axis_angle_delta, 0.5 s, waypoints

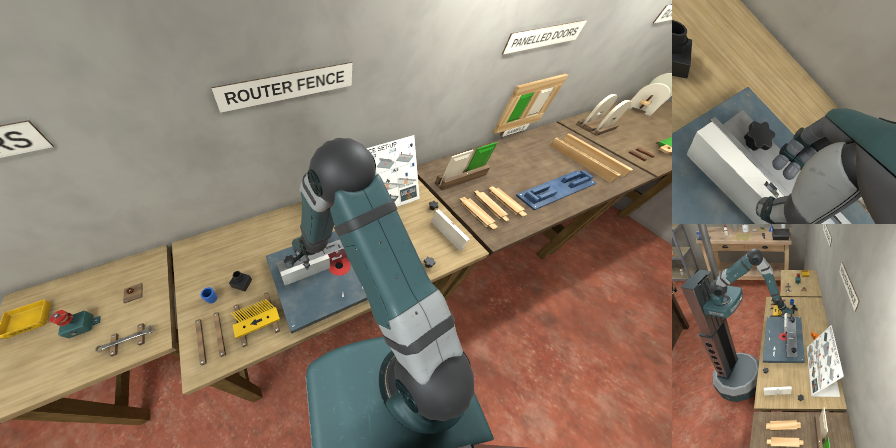R 506 191 114, -15 -4 -99, 93 33 -15, 31, tips 15 23 124, 21 69 125, 4 70 125. Base. Camera 15 160 925, 62 -11 -78, -17 -99 0

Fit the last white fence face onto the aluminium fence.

position: 3.5 -0.4 6.3; rotation: 0.02 0.67 -0.74 17.8; gripper: 4.8; thumb: 0.0 -0.7 0.0; index: 0.0 0.9 0.0; middle: 0.0 0.9 0.0
base: 0.0 0.0 0.0
